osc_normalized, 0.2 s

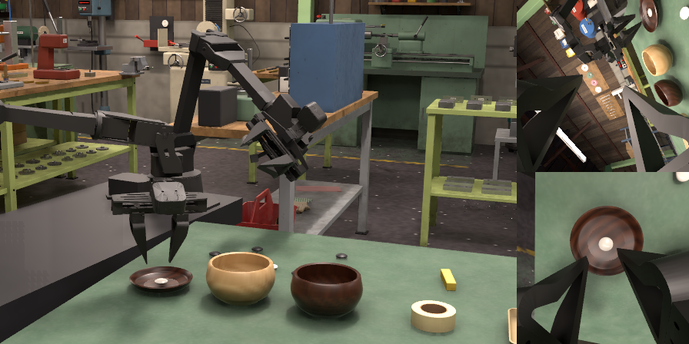R 392 -83 54, -2 -2 -100, 72 69 -3, 36. L 431 177 187, -1 -100 2, 70 -2 -71, 50. Camera 1061 -1033 448, -45 87 -21, 89 46 1

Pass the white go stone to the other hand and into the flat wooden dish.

[-0.044, -0.043, 0.251, 0.005, -0.004, 0.001, -0.10, 0.000, 0.000, 0.000, 0.000, 0.000, 0.000, -0.53]
